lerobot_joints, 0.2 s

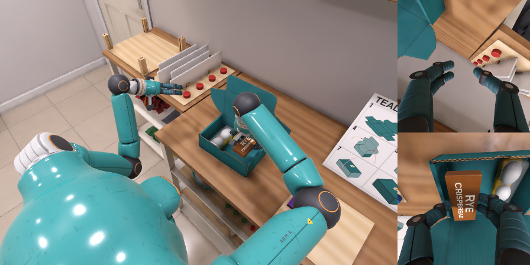R joints 84 34 -57 91 66 -96 -21, 526 -35 971, 26 1 -97, -1 100 1, 45, tips 0 -31 145, 12 32 146, -12 31 147. L joints 39 5 37 127 27 -105 -82, 517 315 1030, 82 -24 -52, -5 88 -48, 36, tips 0 27 145, 12 -25 147, -12 -26 147. Torso joints 478. Base. Camera 35 -267 1646, 47 45 -76, 66 -75 -4
{"right_j1.pos": 84.0, "right_j2.pos": 33.5, "right_j3.pos": -57.0, "right_j4.pos": 91.1, "right_j5.pos": 66.5, "right_j6.pos": -96.3, "right_j7.pos": -21.2, "right_grip.pos": 36, "right_thumb_x.pos": 0.0, "right_thumb_y.pos": -30.6, "right_thumb_z.pos": 145.2, "right_index_x.pos": 11.5, "right_index_y.pos": 32.1, "right_index_z.pos": 146.4, "right_middle_x.pos": -11.5, "right_middle_y.pos": 31.4, "right_middle_z.pos": 146.6, "left_j1.pos": 38.6, "left_j2.pos": 4.6, "left_j3.pos": 37.0, "left_j4.pos": 127.3, "left_j5.pos": 27.1, "left_j6.pos": -104.8, "left_j7.pos": -82.0, "left_grip.pos": 28, "left_thumb_x.pos": 0.0, "left_thumb_y.pos": 27.0, "left_thumb_z.pos": 145.0, "left_index_x.pos": 11.5, "left_index_y.pos": -25.5, "left_index_z.pos": 146.8, "left_middle_x.pos": -11.5, "left_middle_y.pos": -26.1, "left_middle_z.pos": 146.6, "t1.pos": 478.2, "forward.pos": 0.0, "left.pos": 0.0, "turn_left.pos": 0.0}

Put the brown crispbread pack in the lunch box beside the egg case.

{"right_j1.pos": 85.2, "right_j2.pos": 28.9, "right_j3.pos": -58.1, "right_j4.pos": 86.6, "right_j5.pos": 64.9, "right_j6.pos": -95.2, "right_j7.pos": -20.4, "right_grip.pos": 24, "right_thumb_x.pos": 0.0, "right_thumb_y.pos": -22.1, "right_thumb_z.pos": 143.5, "right_index_x.pos": 11.5, "right_index_y.pos": 26.3, "right_index_z.pos": 145.6, "right_middle_x.pos": -11.5, "right_middle_y.pos": 24.2, "right_middle_z.pos": 145.5, "left_j1.pos": 38.6, "left_j2.pos": 4.6, "left_j3.pos": 37.0, "left_j4.pos": 127.3, "left_j5.pos": 27.2, "left_j6.pos": -104.8, "left_j7.pos": -82.1, "left_grip.pos": 28, "left_thumb_x.pos": 0.0, "left_thumb_y.pos": 27.7, "left_thumb_z.pos": 145.0, "left_index_x.pos": 11.5, "left_index_y.pos": -25.5, "left_index_z.pos": 146.4, "left_middle_x.pos": -11.5, "left_middle_y.pos": -25.8, "left_middle_z.pos": 146.5, "t1.pos": 478.2, "forward.pos": 0.0, "left.pos": 0.0, "turn_left.pos": 0.0}
